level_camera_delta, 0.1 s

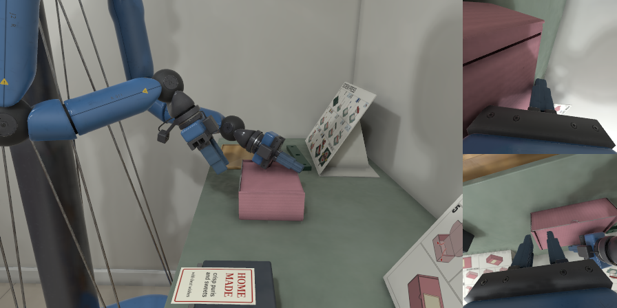R -29 267 745, 53 85 -5, 8 0 100, 30. L 180 312 842, 81 40 -43, 43 -90 -4, 0. Base. Camera 401, 0 31 95, 100 1 0

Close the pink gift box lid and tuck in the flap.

R501500501500500500500 L497504497499502498500 B500500500
